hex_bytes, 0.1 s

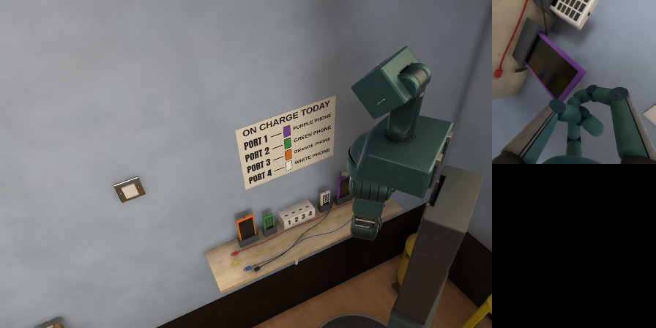R 316 1110 1162, -36 58 73, -32 -81 49, 11, tips 0 31 102, 7 4 136, 2 -1 124. Base. Camera 1285, -8 65 76, 99 12 0

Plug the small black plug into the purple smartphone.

7EF8137707F37F07ECFFF8006FE8AF89B85A87676D85A86A800800800
